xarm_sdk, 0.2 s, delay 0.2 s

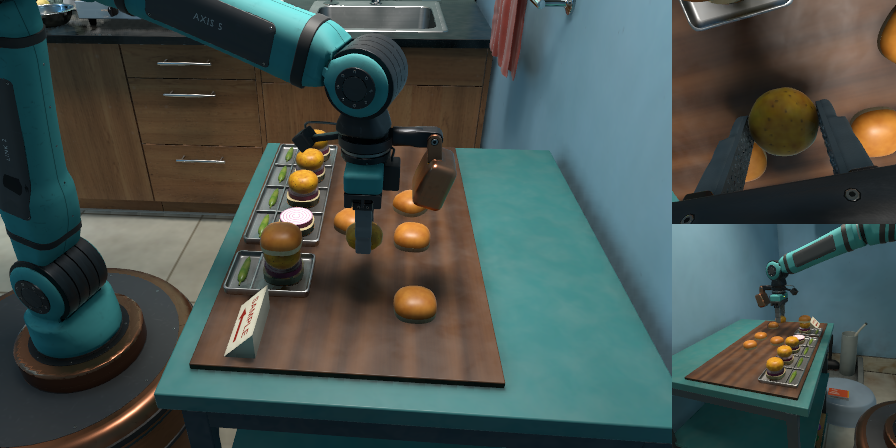R 678 -156 84, 1 0 -100, 0 100 0, 50. Base. Camera 712 -794 518, -10 83 -55, 99 11 -1
arm.set_servo_cartesian([677.5, -155.6, 84.4, -179.9, 0.3, 179.8])
arm.set_gripper_position(388)
base.move(0.0, 0.0, 0.0)

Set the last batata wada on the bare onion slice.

arm.set_servo_cartesian([582.3, -69.0, 78.0, -180.2, 0.1, 179.8])
arm.set_gripper_position(361)
base.move(0.1, -0.1, 0.0)
